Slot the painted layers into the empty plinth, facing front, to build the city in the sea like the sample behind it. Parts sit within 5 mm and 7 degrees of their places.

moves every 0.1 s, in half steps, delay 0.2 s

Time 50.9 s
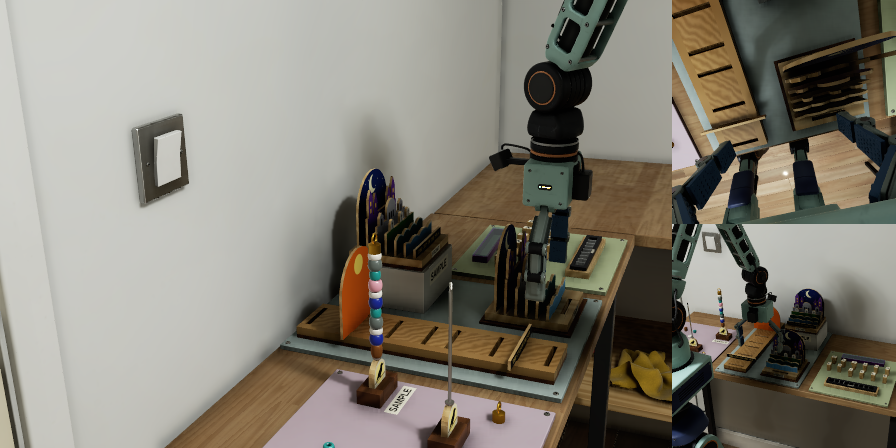C519 R569617524500600501543499590138e598471491

R462532441
R474536460
R486530479
R495518492
hold
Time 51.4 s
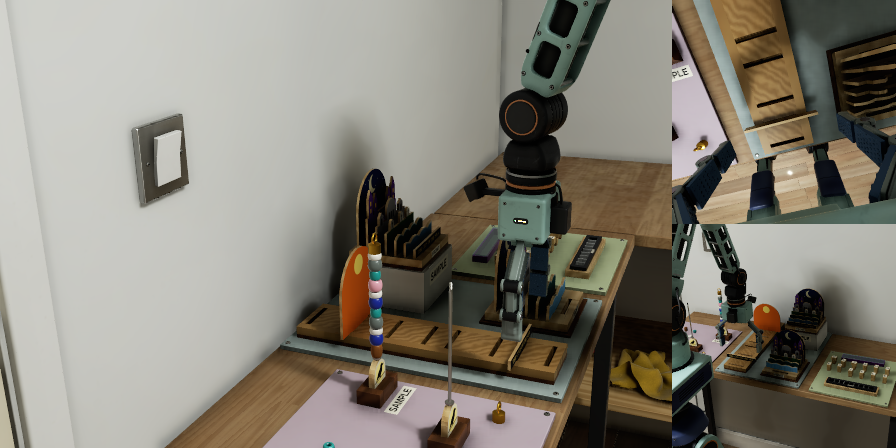C519 R560624510501600501543499590138e590474487

hold
R500500500
hold
R500508500
R502522500
R502530500498500500500
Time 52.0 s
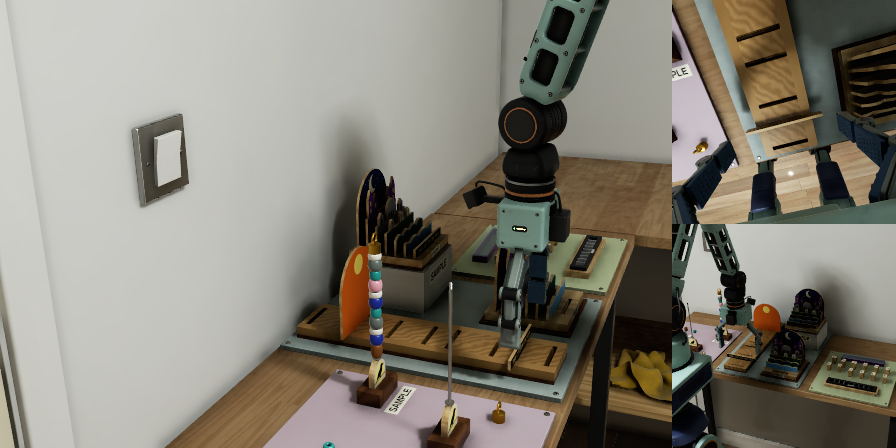C519 R560625510500600500543500590138e588476488

R500530500
R500522502
R500514500
R500508500
hold
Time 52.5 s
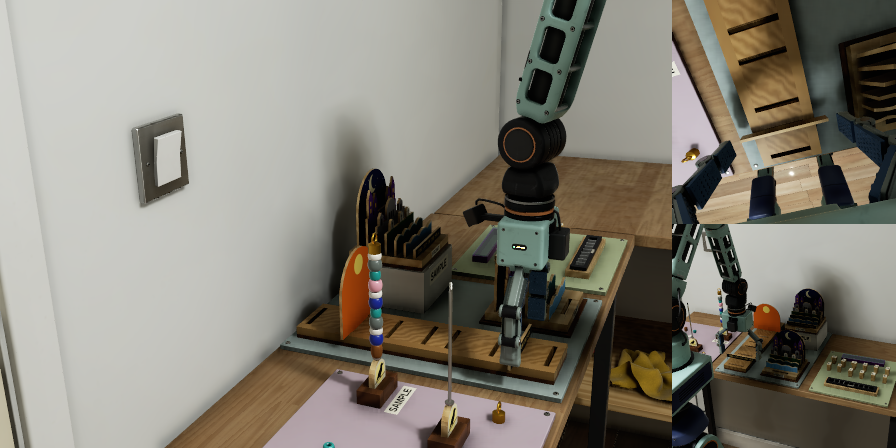C519 R560632510500600499543501590138e584480492

hold
R500500500500500500473
hold
hold
hold
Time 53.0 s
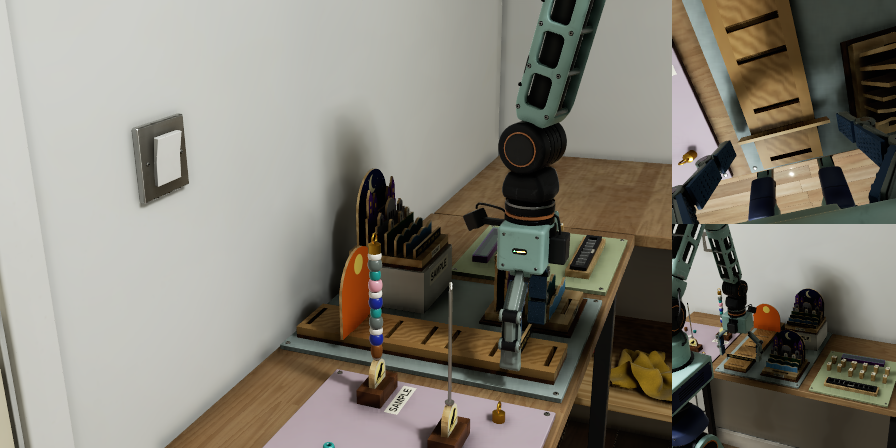C519 R560633510500600499543501590133e584481493

hold
hold
R500498500500500500491
R500488500
R500476500
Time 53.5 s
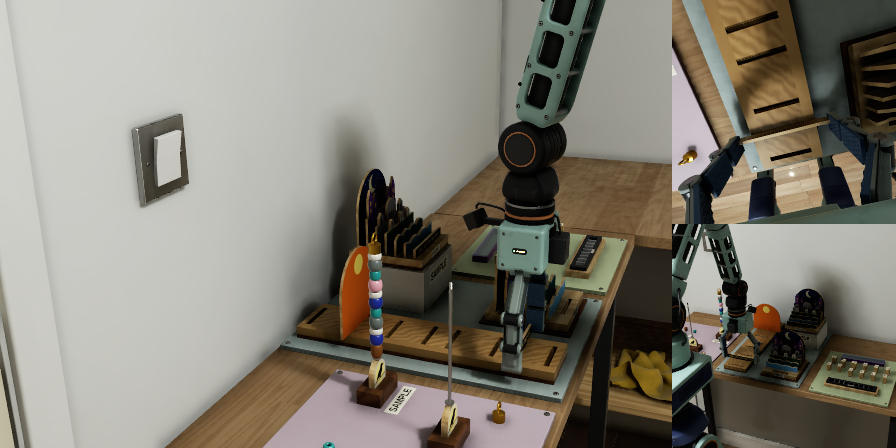C519 R560633510500600499543501590119e584481493

R500464500
R502456502
R511450513
R523448528
R539458549
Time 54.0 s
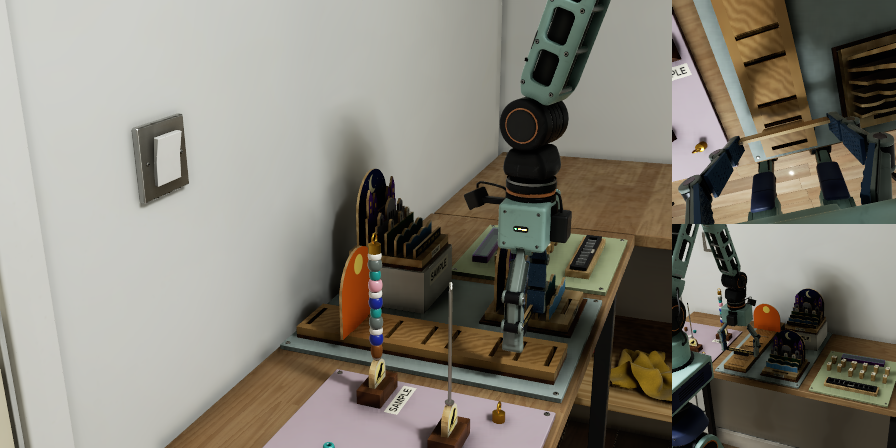C519 R560624511500600499543501590119e589476489

R550474565
R560488577
R562502578
R562516578
R555526575
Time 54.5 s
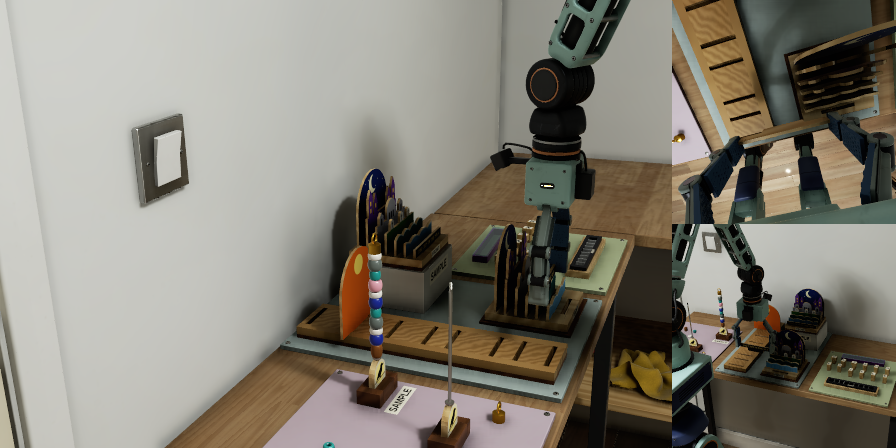C519 R575616529499600499543502590119e603471495

R544538566
R531544553
R513536531
R503524514
R498512504
